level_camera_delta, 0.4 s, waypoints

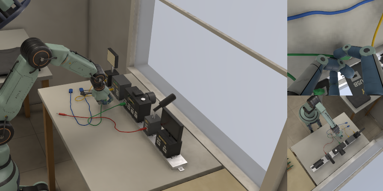R -117 1055 1583, 12 93 36, 32 -38 87, 14, tips 0 28 102, 8 0 128, -8 0 128. Base. Camera 1071, 5 53 85, 100 -10 0

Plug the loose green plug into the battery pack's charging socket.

R497470511496537495486t500500500i488500492m511499492 B500500500
